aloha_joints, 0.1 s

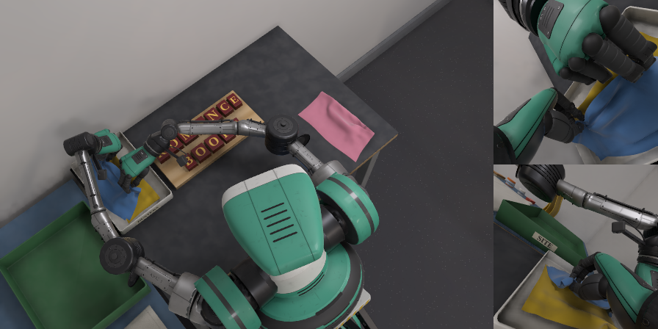R joints 106 7 -80 63 126 -47 -51, 597 206 60, -1 44 -90, 0 90 44, 0, tips 16 44 124, 23 61 124, 6 55 126, -10 43 56, -22 42 51. L joints 111 29 -70 50 93 -83 -78, 737 210 59, 32 25 -91, 0 96 27, 0, tips 15 -34 124, 25 -46 124, 3 -45 123, -10 -43 56, -22 -42 51. Torso joints 88. Base. Camera -156 286 1520, 36 -25 -90, -62 -78 -4
[1.934, 0.510, -1.227, 0.879, 1.625, -1.449, -1.363, 0.00, 0.015, -0.034, 0.124, 0.025, -0.046, 0.124, 0.003, -0.045, 0.123, -0.010, -0.043, 0.056, -0.022, -0.042, 0.051, 1.842, 0.114, -1.396, 1.094, 2.193, -0.824, -0.890, 0.00, 0.016, 0.044, 0.124, 0.023, 0.061, 0.124, 0.006, 0.055, 0.126, -0.010, 0.043, 0.056, -0.022, 0.042, 0.051, 0.088, 0.000, 0.000, 0.000]

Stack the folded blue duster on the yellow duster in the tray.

[1.926, 0.499, -1.237, 0.886, 1.613, -1.439, -1.350, 0.00, 0.017, -0.053, 0.117, 0.021, -0.037, 0.121, 0.005, -0.039, 0.120, -0.011, -0.043, 0.055, -0.021, -0.041, 0.051, 1.840, 0.136, -1.416, 1.111, 2.218, -0.815, -0.908, 0.00, 0.017, 0.062, 0.116, 0.023, 0.057, 0.122, 0.006, 0.044, 0.121, -0.010, 0.043, 0.056, -0.021, 0.041, 0.051, 0.089, 0.000, 0.000, 0.000]
